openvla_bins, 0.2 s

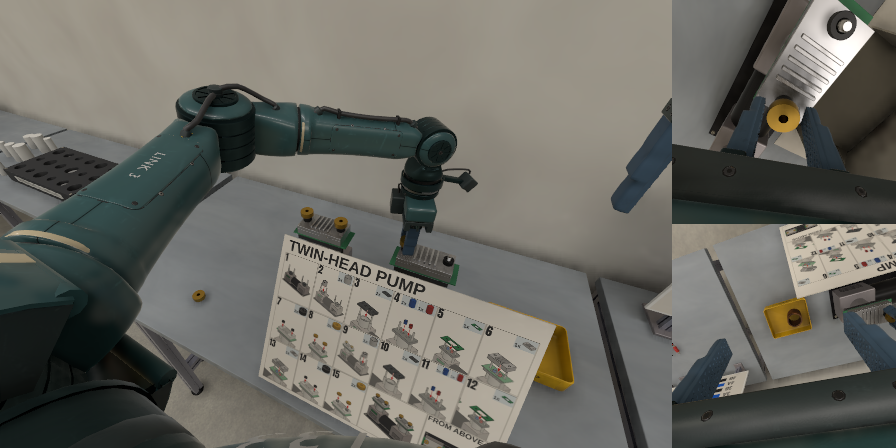R 294 -6 217, 0 77 64, -88 -31 37, 110. L 143 34 578, -1 76 65, -11 64 -76, 37. Base. Head 29 40. Camera 612, 0 -76 -64

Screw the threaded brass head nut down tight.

128 128 128 128 128 128 255 128 128 128 128 133 133 0 128 128 128 128 128
